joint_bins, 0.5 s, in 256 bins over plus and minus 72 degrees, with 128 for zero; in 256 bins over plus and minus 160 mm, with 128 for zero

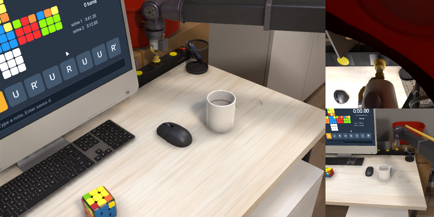R joints -25 88 229 229 0 -87 12, 899 397 48, 0 1 -100, 22 -98 0, 0. Torso joints 519. Camera 51 1211 698, 58 -57 -59, -72 -69 -5

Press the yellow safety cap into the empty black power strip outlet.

128 128 126 126 128 128 128 0 128
